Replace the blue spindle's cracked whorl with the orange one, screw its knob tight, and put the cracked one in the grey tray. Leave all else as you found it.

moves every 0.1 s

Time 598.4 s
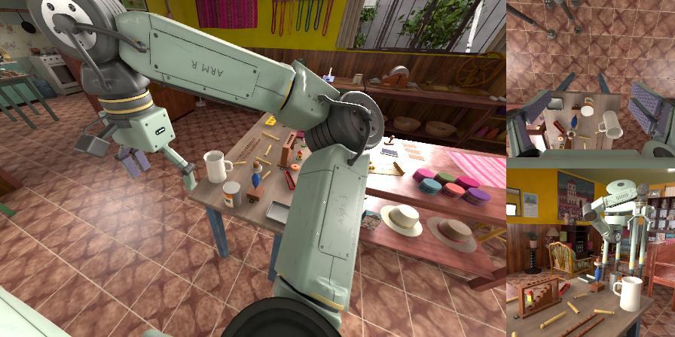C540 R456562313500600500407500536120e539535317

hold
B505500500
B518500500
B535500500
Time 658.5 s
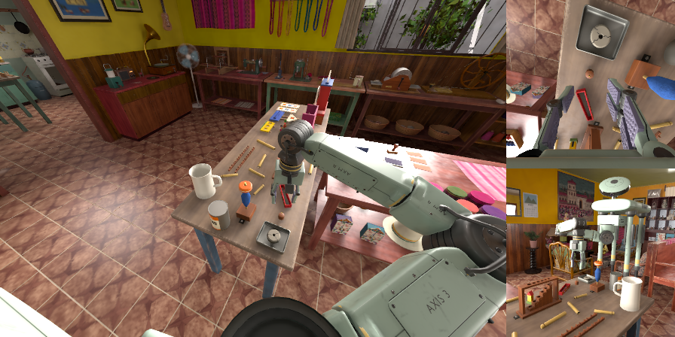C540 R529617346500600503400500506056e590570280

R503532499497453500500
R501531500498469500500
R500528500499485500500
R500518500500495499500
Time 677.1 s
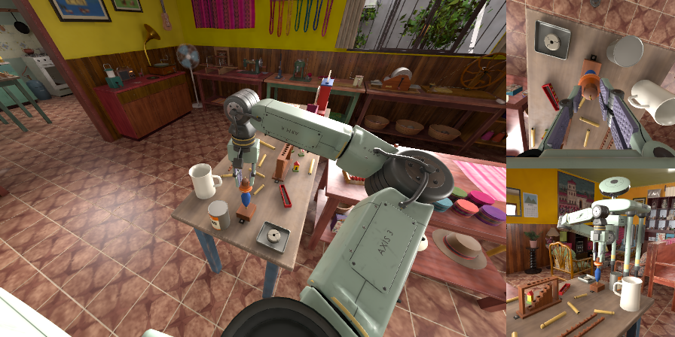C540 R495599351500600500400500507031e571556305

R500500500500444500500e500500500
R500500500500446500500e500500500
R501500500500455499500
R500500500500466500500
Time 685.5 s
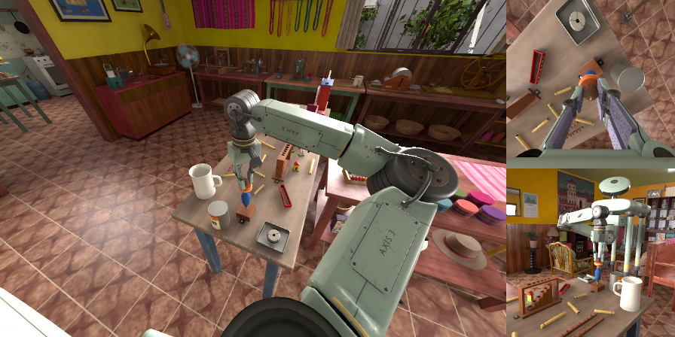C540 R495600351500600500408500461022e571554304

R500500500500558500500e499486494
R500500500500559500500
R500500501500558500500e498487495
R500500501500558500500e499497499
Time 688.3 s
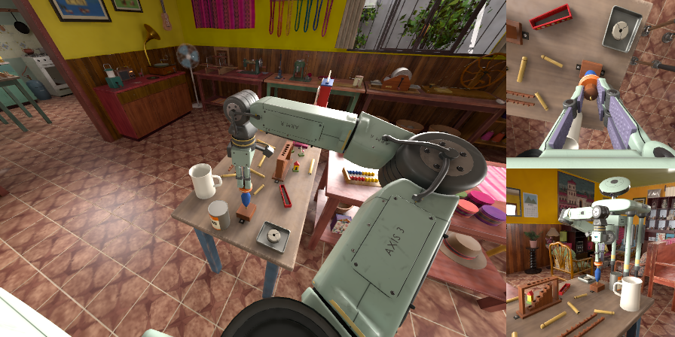C540 R495600351500600500481500402021e569545301

hold
hold
R500500500500496500510
R500500500500489500509
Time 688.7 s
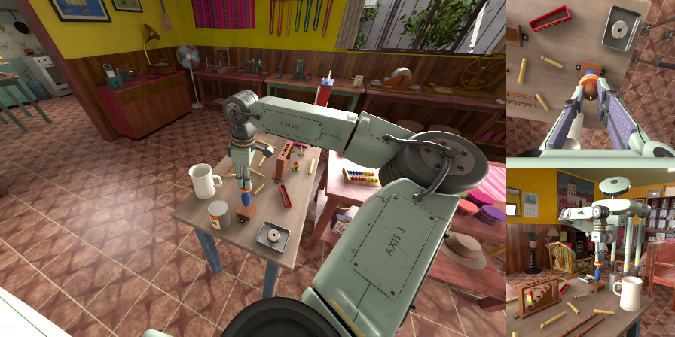C540 R495600351500600500480500402021e569545301

R500500500500472500500e503514505
R500500500500455500500
R500500500500446500500
R500500500500445500500
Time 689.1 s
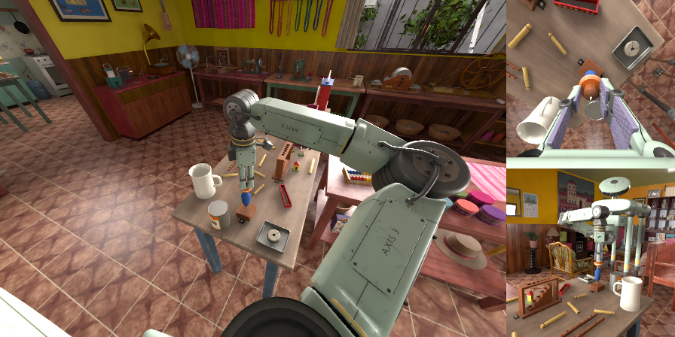C540 R495600351500600500535500406030e570551303

R500500500500445500500
R500500500500444500500e501511504
R500500500500443500500e501506502
R500500500500443500500e500502501
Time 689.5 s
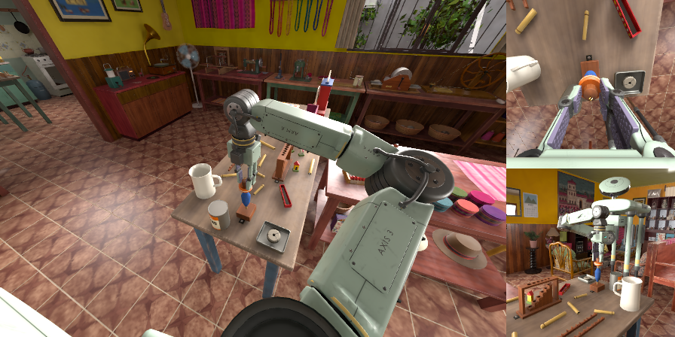C540 R495600351500600500591500459030e571556305

R499500500500444500500e500497499
R500500500500444500500
R500499499500445500500e501497498
R500500500500443500500e501500499
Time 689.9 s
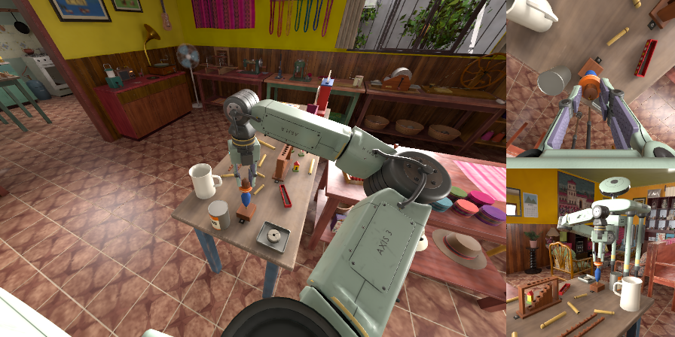C540 R495600351500600500593500535030e571556305

R500499500500444500500e500502501
R500500500500443500500e500500500
R500500500500444500500
R500500500500444500500e500496498
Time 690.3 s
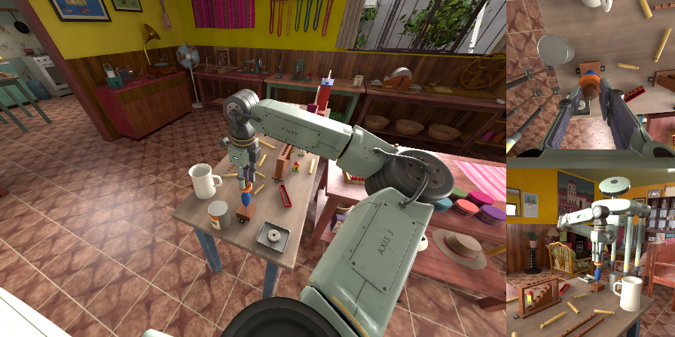C540 R495600351500600500549500587030e571556305

R499500500500444500500
R500499500500446500500e500497499
R500500499500455500500e500495498
R501500500500466500500
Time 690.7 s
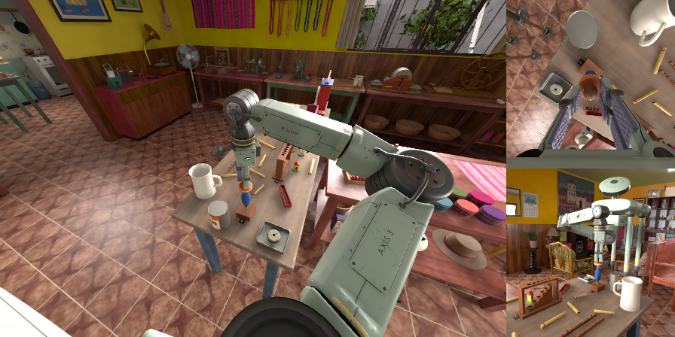C540 R494599351500600500474500597030e571555305

R500500500500481500500
hold
hold
hold
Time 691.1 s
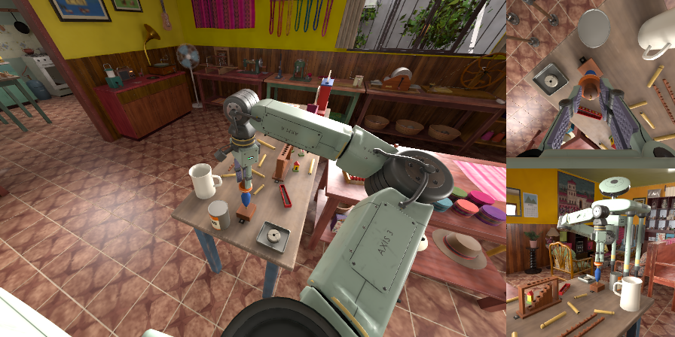C540 R495599351500600500452500588031e571556305

R500500500500506500480
R500500500500514500500
R500500500500530500500
R500500500500545500500
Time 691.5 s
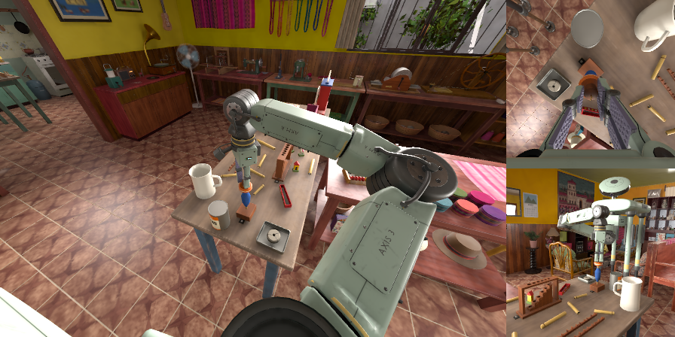C540 R495599351500600500465500594023e571554304

R500500500500553500500
R500500500500555500500
R500500500500554500500e499491496
R500500500500554500500e500496498
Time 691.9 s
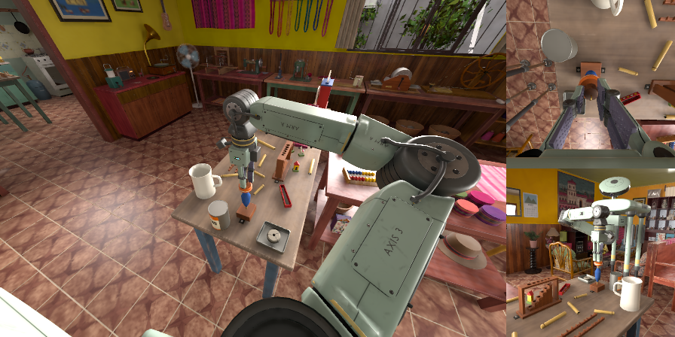C540 R495600351500600500546500589022e570547302

R500500500500554500500e501503501
R500500500500555500500e500498499
R500500500500555500500e500500500
R500500500500555500500e500499499
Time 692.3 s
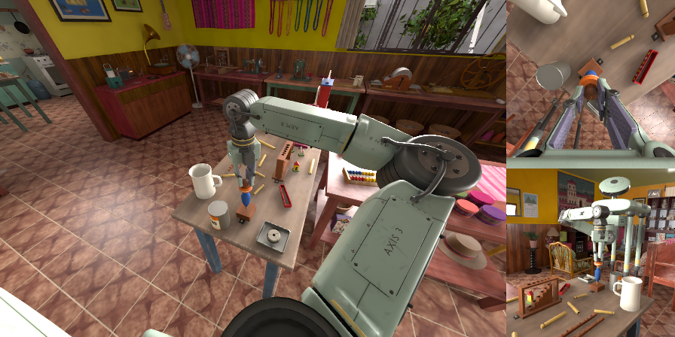C540 R494600351500600500595500532021e570547302

R500500500500555500500e501503501
R500500500500556500500e501501500
R500500499500555500500e500497498
R500499499500555500500e500499499
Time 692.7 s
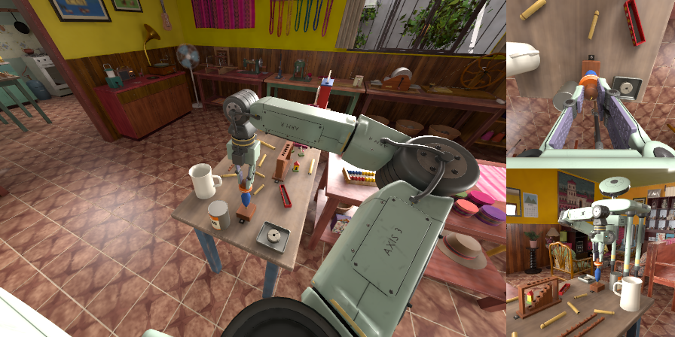C540 R495600351500600500590500456021e570547302

R500499499500555500500e501500499
R500499499500554500500e501503501
R500499499500555500500
R500499499500553500500e499489495
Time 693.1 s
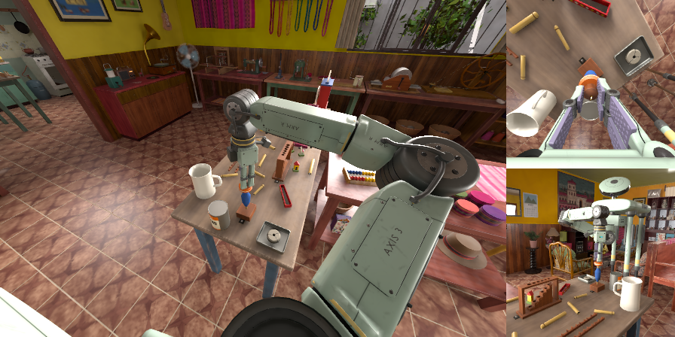C540 R495600351500600500542500409021e570546301

R500499499500545500500e500498499
R500499499500534500500e501504501
R500499499500522500500
R499499499500513500500
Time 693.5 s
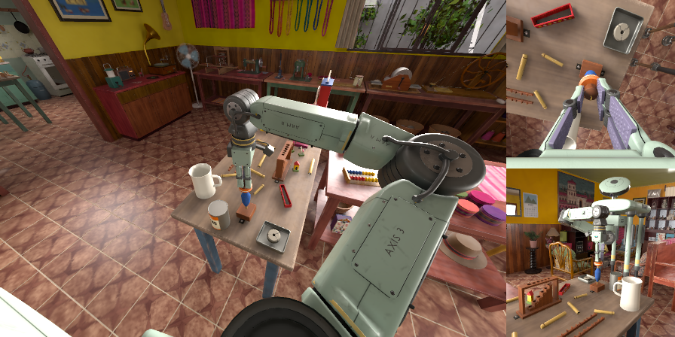C540 R495599351500600500486500401021e570546301

hold
hold
hold
R500499499500496500510
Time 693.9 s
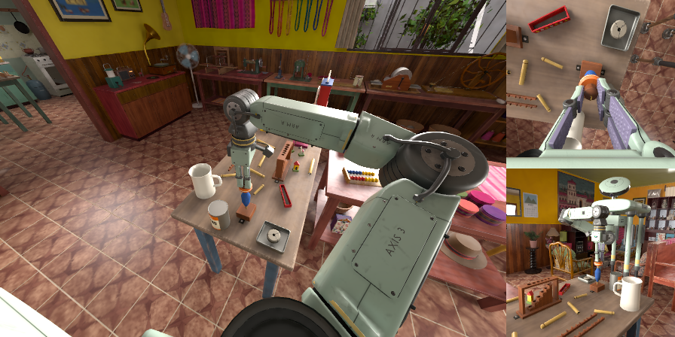C540 R495599351500600500478500403021e569545301

R500499499500489500509
R499499500500472500500
R499500500500455500500e503520509
R500501500500447500500
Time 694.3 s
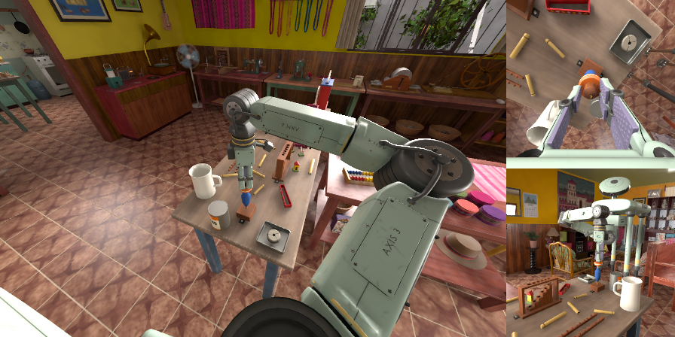C540 R494599351500600500524500403031e570549303

R500501500500445500500
R500500500500446500500
R500500500500445500500e501509503
R500500500500446500500e500502501
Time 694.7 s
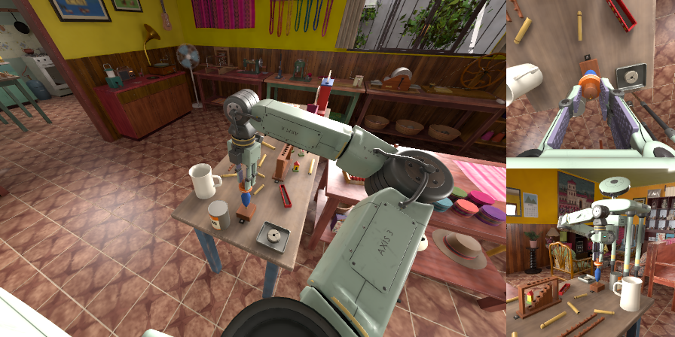C540 R495600351500600500579500439031e571556305

R500500500500446500500e501502500
R500500500500445500500e500498499
R500500500500444500500
R500499500500445500500e500495498
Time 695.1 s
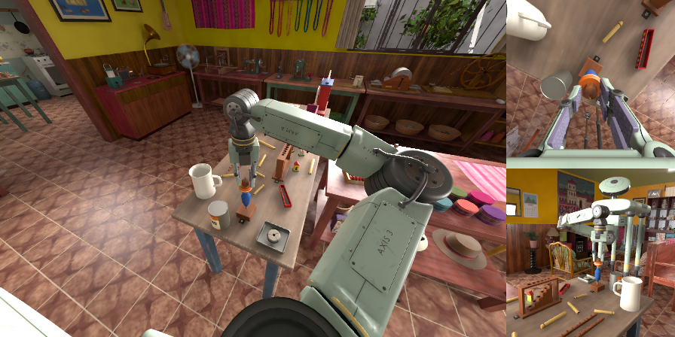C540 R495599351500600500598500522031e571556305

R500500500500444500500
R500500500500445500500e501502500
R499501500500447501500e500498499
R500500501500456500500
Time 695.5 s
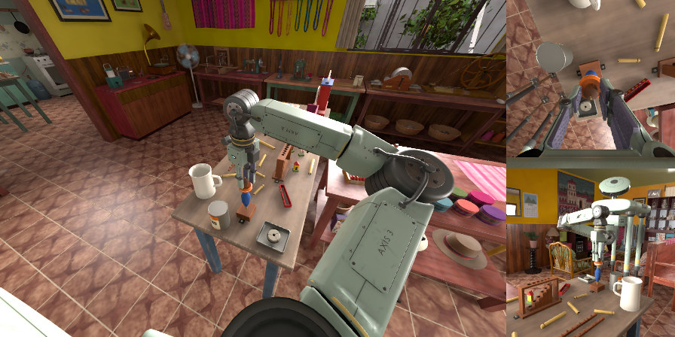C540 R494600351500600500562500578031e570556305

R501499500500467500500
R500500500500481500500
hold
hold
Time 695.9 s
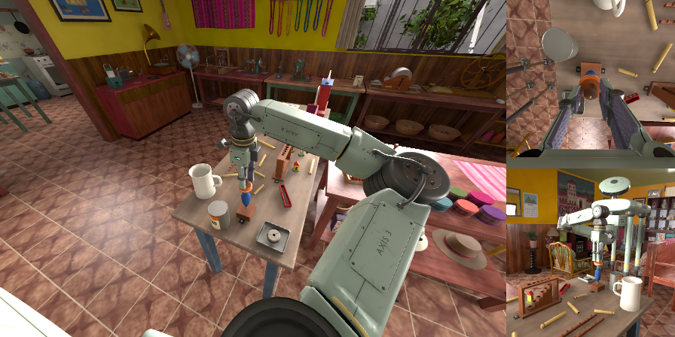C540 R495599351500600500535500594031e571557306

hold
R500500500500506500480
R500500500500514500500
R500500500500530500500
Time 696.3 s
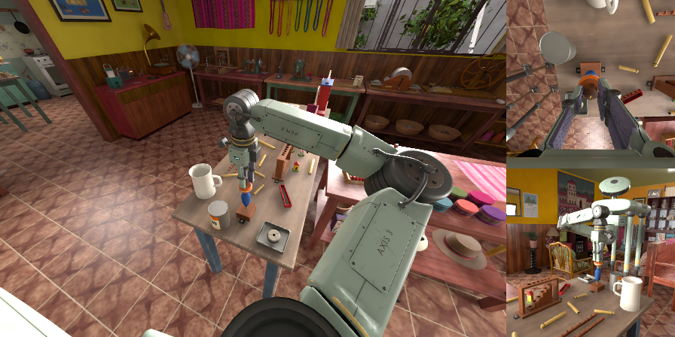C540 R495600351500600500547500588022e570556305

R500500500500544500500
R500500500500551500500
R500500500500553500500
R500500500500553500500
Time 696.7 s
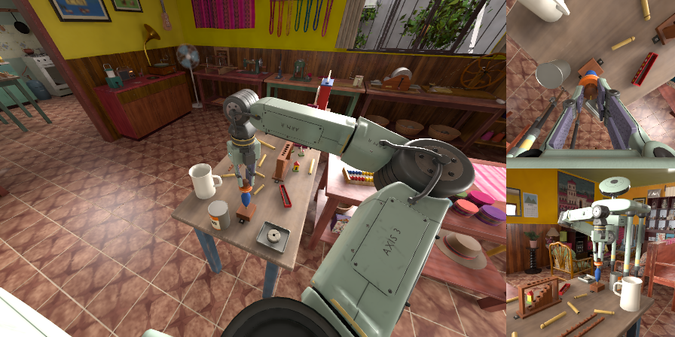C540 R494600351500600500594500535022e570549302

R500500500500554500500e499495498
R500500500500553500500e500500500
R500500500500553500500e501505502
R500500500500553500500e500499500
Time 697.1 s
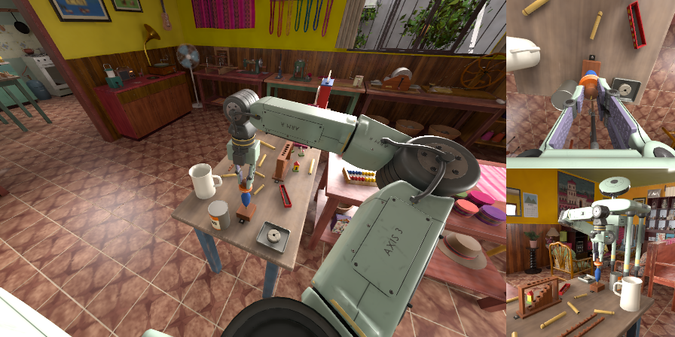C540 R495600351500600500593500463021e570547302

R500500500500553500500e500501500
R500500500500555500500e500499499
R500500499500556500500e500497498
R500500499500556500500e500499500
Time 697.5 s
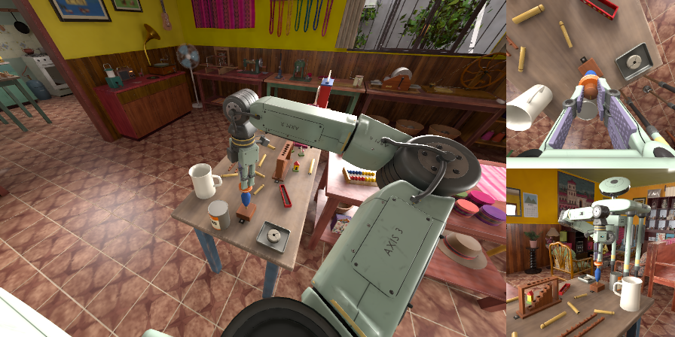C540 R495599351500600500544500410022e570547302

R500500500500555500500
R500500499500548500500e498490496
R500500499499538500500
R500500500499525500500
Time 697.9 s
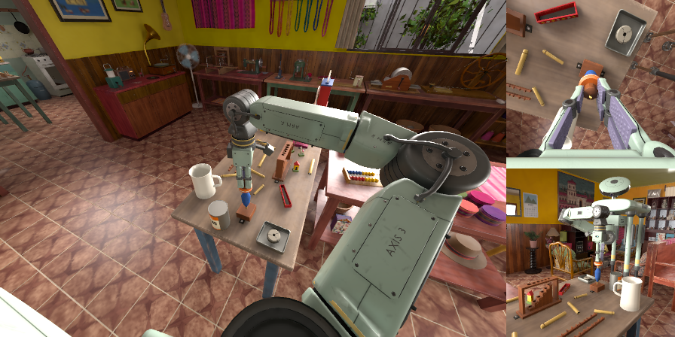C540 R495600351500600501492501400022e570545300

R500500500499515500500
R500500500500508500500
hold
hold
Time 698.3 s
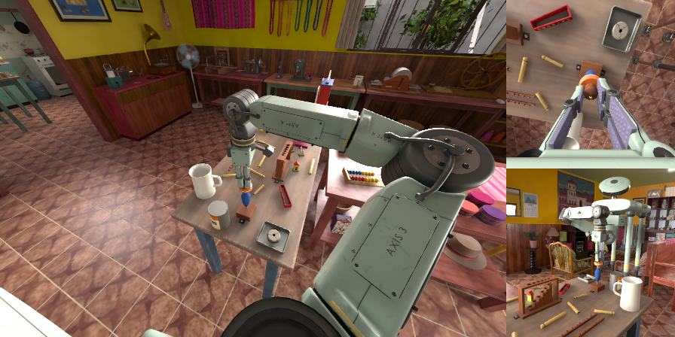C540 R495600351500600500481500402021e569543300

R500500500500504500524
hold
hold
hold
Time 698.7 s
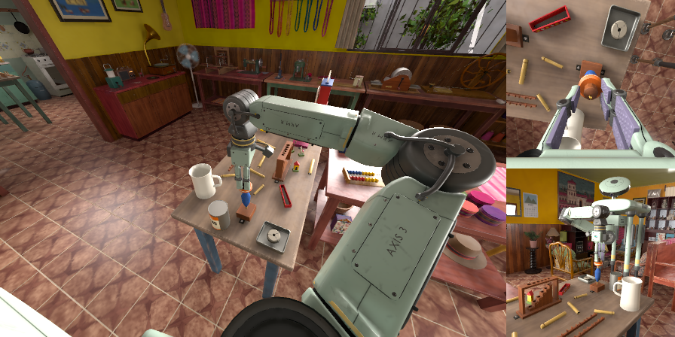C540 R495600351500600500479500402036e569543300

hold
hold
R500498500
R500492500
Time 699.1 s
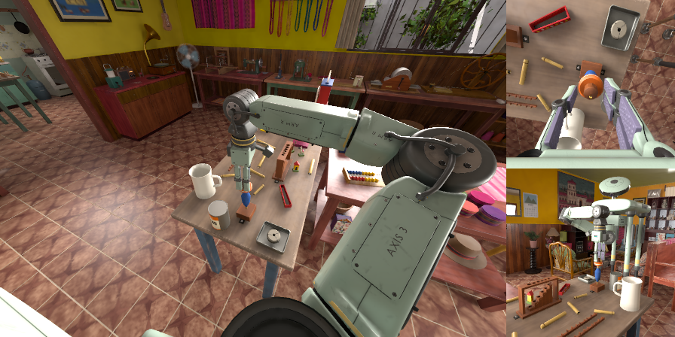C540 R495599351500600500478500402046e569543300

R500483500
R500472499
R500465499
R500466500
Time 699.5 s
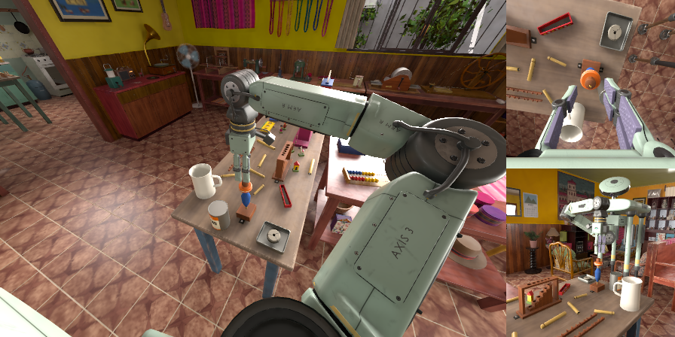C540 R495587351500600500478500402045e567538298

R500475500
R500486500
R500494501
hold
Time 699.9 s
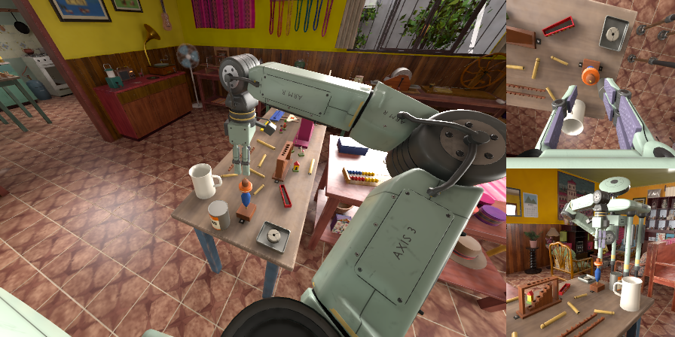C540 R495582351500600500478500402046e566535297

hold
hold
hold
hold
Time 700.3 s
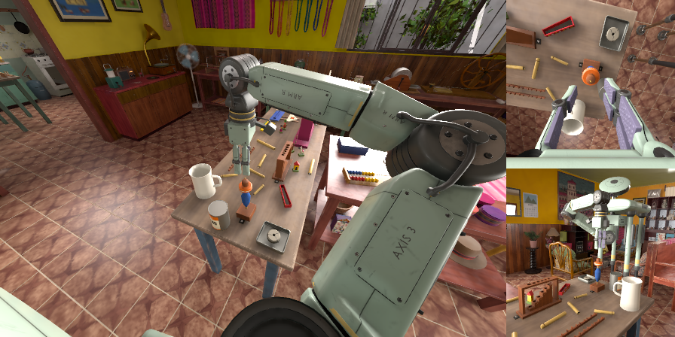C540 R495582351500600500478500402046e566535297

hold
hold
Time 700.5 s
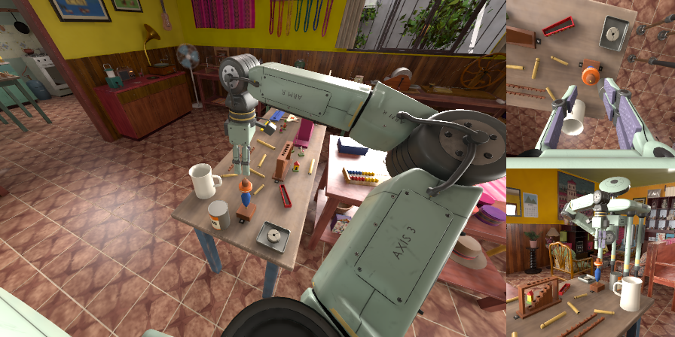C540 R495582351500600500478500402046e566535297

hold
hold
hold
hold
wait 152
done
